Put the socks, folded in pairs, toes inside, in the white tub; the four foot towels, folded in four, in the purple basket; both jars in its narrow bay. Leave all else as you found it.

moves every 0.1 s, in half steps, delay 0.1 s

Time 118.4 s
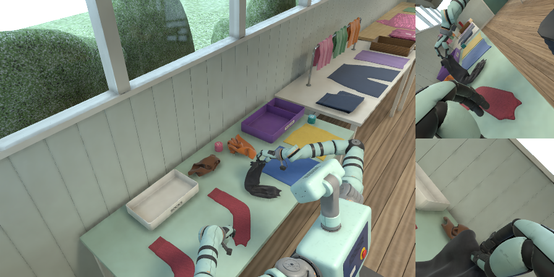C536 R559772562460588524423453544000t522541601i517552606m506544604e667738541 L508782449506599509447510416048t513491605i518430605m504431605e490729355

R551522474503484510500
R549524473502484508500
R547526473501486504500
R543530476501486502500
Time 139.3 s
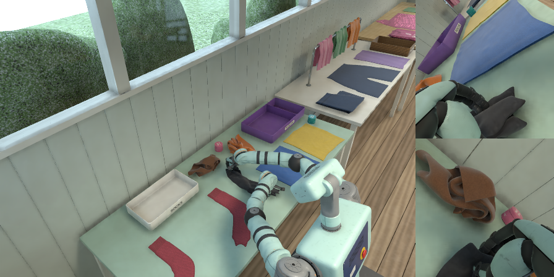C536 R519807590497600506456493589004t512534602i517549604m504551605e601757541 L571813549500600501476501403054t512493605i518427605m503426605e537760459

hold
Lt501499500i500501500m500503501
Lt501496500i500502500m500502500
Lt501482499i500512500m500507500
Lt500498500i500503500m500502500
Lt500488499i500510500m500507500
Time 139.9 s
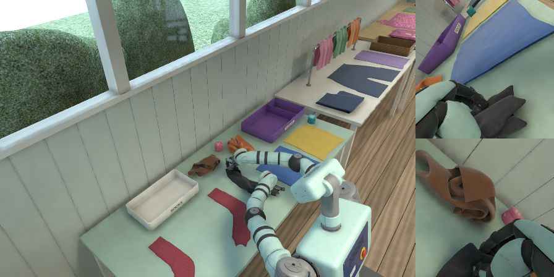C536 R519807590497600506456493589004t512534602i517549604m504551605e601757541 L571813549500600501476501403050t513490605i518427606m503427605e537760459

Lt500507500i500499500m500499501
Lt500506500
hold
Li500497499
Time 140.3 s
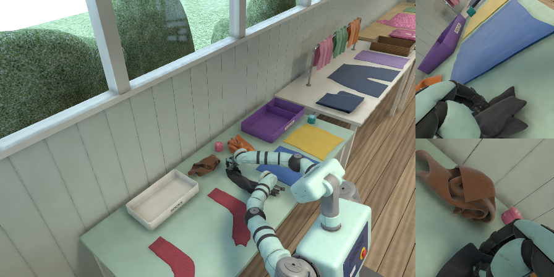C536 R519807590497600506456493589004t512534602i517549604m504551605e601757541 L571813549500600501476501403046t513488605i518430606m503430605e537760459

Lm500498500
Lt500498500i500501500m500501500
Lt500493499i500505500m500502500
Lt500498500i500503501
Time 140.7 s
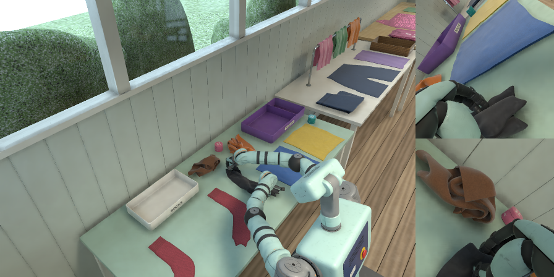C536 R519807590497600506456493589004t512534602i517549604m504551605e601757541 L571813549500600501476501403049t513491605i518429605m503430605e537760459

Lt500492499i500507500m500503500
Lt500502500i500501500m500501501
hold
hold
hold
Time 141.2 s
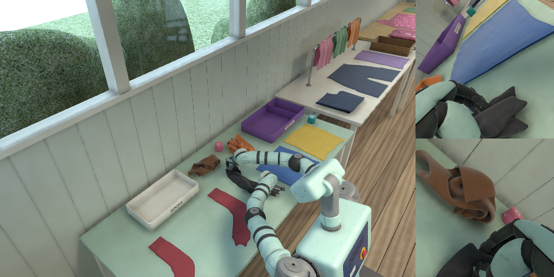C536 R519807590497600506456493589004t512534602i517549604m504551605e601757541 L571813549500600501476501403044t513488604i518432605m503431605e537760459

hold
R499508498 L499490496t500501500i500499500m500499501e501486502
R500516500 L499476496t500502500i500498500e497470503
R502516499498500499500 L499468496m500499500e495464503
R501516498 L501468496i500499500e493466504
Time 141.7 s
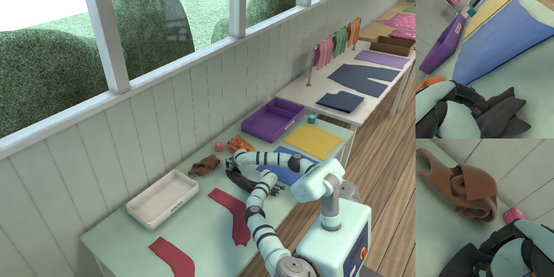C536 R519809590497600506456493589004t511534602i517549604m504551605e600758540 L570810549500600500476500403047t513490604i518431605m503431606e536756459

R501512498 L499470496e494470502
R501508498 L497472495e494472500
R500502500 L495472489e487470497
L492476484
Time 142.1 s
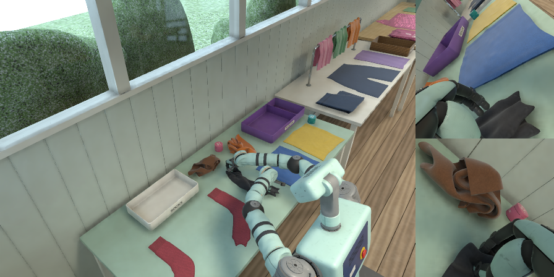C536 R519811590498600505456495589004t512534602i517549604m504551605e600759540 L570804548500600500476500403048t513491604i518430605m503430606e535749459

R498500501 L486478477502504499500
R499500504 L480478470502506499500
R497500505t502506498i500495498m500497499 L474478463502506499500
R497500505t502497501i500501500m500501500 L470478458502508499500
